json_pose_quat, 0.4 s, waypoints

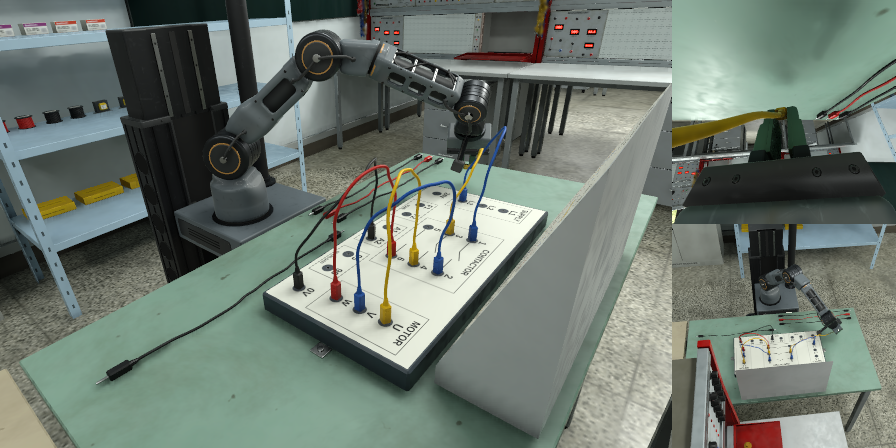R 491 385 69, -20 47 -86, -92 -40 0, 12. Base. Camera 906 -589 431, -59 66 -46, 76 64 -5
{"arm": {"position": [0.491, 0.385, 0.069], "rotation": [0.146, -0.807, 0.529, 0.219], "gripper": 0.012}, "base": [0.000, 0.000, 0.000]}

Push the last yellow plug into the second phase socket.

{"arm": {"position": [0.538, 0.328, 0.090], "rotation": [0.024, -0.846, 0.531, 0.037], "gripper": 0.000}}
